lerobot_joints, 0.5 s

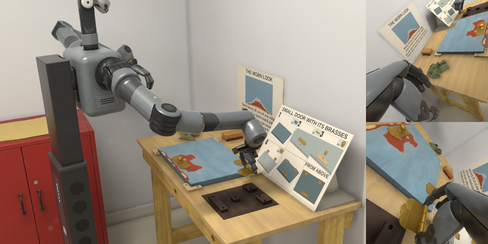R joints 5 70 -16 88 107 -58 -89, 506 -448 74, 24 -5 -97, 27 96 2, 35, tips 15 12 123, 27 81 125, 6 45 64, -14 42 57. L joints 56 118 -89 109 -28 43 102, 428 391 246, -6 -5 -100, -69 73 0, 41, tips 17 -18 123, 26 -75 125, 6 -75 125, -15 -75 121. Torso joints 774. Camera -452 -1630 803, 46 83 -33, 86 -50 -5
{"right_j1.pos": 5.1, "right_j2.pos": 70.0, "right_j3.pos": -15.5, "right_j4.pos": 87.5, "right_j5.pos": 107.1, "right_j6.pos": -58.2, "right_j7.pos": -88.8, "right_grip.pos": 36, "right_thumb_x.pos": 14.8, "right_thumb_y.pos": 11.8, "right_thumb_z.pos": 123.4, "right_index_x.pos": 26.6, "right_index_y.pos": 80.8, "right_index_z.pos": 125.0, "right_middle_x.pos": 5.6, "right_middle_y.pos": 44.9, "right_middle_z.pos": 63.8, "right_ring_x.pos": -13.5, "right_ring_y.pos": 42.3, "right_ring_z.pos": 56.9, "left_j1.pos": 55.7, "left_j2.pos": 117.7, "left_j3.pos": -88.7, "left_j4.pos": 108.5, "left_j5.pos": -28.0, "left_j6.pos": 42.5, "left_j7.pos": 101.8, "left_grip.pos": 42, "left_thumb_x.pos": 17.0, "left_thumb_y.pos": -18.2, "left_thumb_z.pos": 123.4, "left_index_x.pos": 26.1, "left_index_y.pos": -75.1, "left_index_z.pos": 124.6, "left_middle_x.pos": 5.6, "left_middle_y.pos": -75.4, "left_middle_z.pos": 124.6, "left_ring_x.pos": -15.1, "left_ring_y.pos": -75.0, "left_ring_z.pos": 121.2, "t1.pos": 773.8}

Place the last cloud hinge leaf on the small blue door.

{"right_j1.pos": 14.9, "right_j2.pos": 64.5, "right_j3.pos": -27.0, "right_j4.pos": 95.9, "right_j5.pos": 93.6, "right_j6.pos": -51.4, "right_j7.pos": -70.3, "right_grip.pos": 20, "right_thumb_x.pos": 20.8, "right_thumb_y.pos": 38.8, "right_thumb_z.pos": 118.4, "right_index_x.pos": 24.6, "right_index_y.pos": 54.4, "right_index_z.pos": 118.9, "right_middle_x.pos": 5.6, "right_middle_y.pos": 45.0, "right_middle_z.pos": 63.6, "right_ring_x.pos": -13.4, "right_ring_y.pos": 42.4, "right_ring_z.pos": 56.8, "left_j1.pos": 55.7, "left_j2.pos": 117.6, "left_j3.pos": -88.7, "left_j4.pos": 108.5, "left_j5.pos": -28.0, "left_j6.pos": 42.6, "left_j7.pos": 101.8, "left_grip.pos": 42, "left_thumb_x.pos": 16.9, "left_thumb_y.pos": -18.3, "left_thumb_z.pos": 123.5, "left_index_x.pos": 25.8, "left_index_y.pos": -75.1, "left_index_z.pos": 124.6, "left_middle_x.pos": 5.6, "left_middle_y.pos": -75.3, "left_middle_z.pos": 124.6, "left_ring_x.pos": -15.3, "left_ring_y.pos": -74.8, "left_ring_z.pos": 121.1, "t1.pos": 773.7}
